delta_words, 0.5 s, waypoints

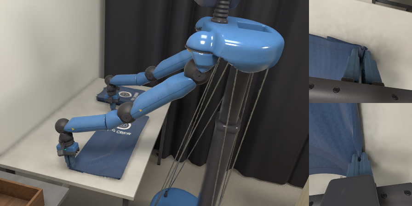R -201 921 1654, 13 99 -3, -97 14 19, 4. L -332 921 1051, 13 99 -3, -97 14 19, 11. Base. Camera 945, 5 45 89, 99 -10 0

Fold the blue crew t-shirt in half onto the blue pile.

R left 1 up 1 tipaway 0 open 24 L left 1 up 1 tipaway 0 open 17 B500500500
